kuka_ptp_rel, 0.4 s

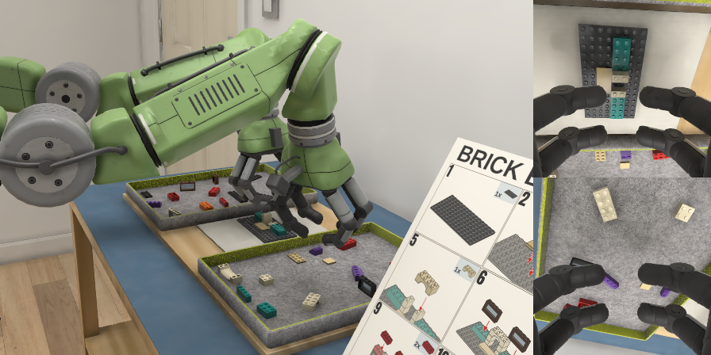R joints 9 -23 85 52 54 -128 -75, 525 -230 101, 22 11 -97, -42 91 1, 24, tips 18 -20 131, 18 20 130, -18 20 130, -18 -20 131. L joints -20 7 61 40 51 -127 -112, 563 -1 67, 7 -13 -99, 100 5 6, 24, tips 19 20 131, 18 -20 130, -18 -20 130, -18 20 131. Torso joints 669. Base. Camera 113 -865 425, 43 85 -31, 89 -45 1

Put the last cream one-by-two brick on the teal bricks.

R: PTP_REL {A1 0.05, A2 0.04, A3 -0.03, A4 -0.03, A5 0.03, A6 0.01, A7 -0.05}
R: GRIP(24.2)
L: PTP_REL {A1 9.51, A2 -12.05, A3 6.17, A4 10.03, A5 -3.14, A6 8.92, A7 12.37}
L: GRIP(68.2)
L: SET_thumb({thumb_x 0.0, thumb_y 19.0, thumb_z 16.1})
L: SET_index({index_x 0.0, index_y -16.1, index_z 15.5})
L: SET_middle({middle_x 0.0, middle_y -16.9, middle_z 15.4})
L: SET_ring({ring_x 0.0, ring_y 16.1, ring_z 15.3})
